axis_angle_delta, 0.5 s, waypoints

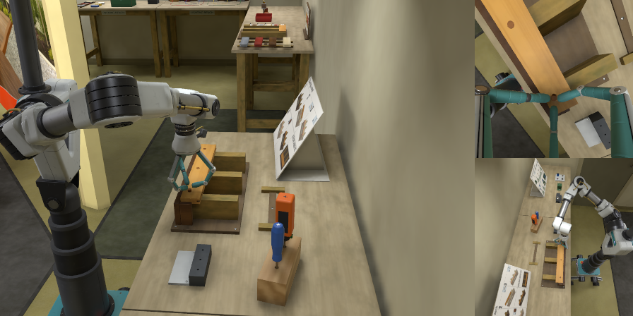R 430 -55 96, 0 0 -100, 47 -88 0, 16, tips 0 -14 167, 13 7 168, -13 7 168. Base. Camera 639 -1232 815, -5 89 -45, 100 4 -2

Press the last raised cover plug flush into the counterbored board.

position: -0.1 0.0 -0.4; rotation: 0.56 -0.30 0.78 0.5; gripper: 0.6; thumb: 0.0 0.5 0.0; index: -0.5 -0.2 0.0; middle: 0.5 -0.3 0.0
base: 0.0 0.0 0.0
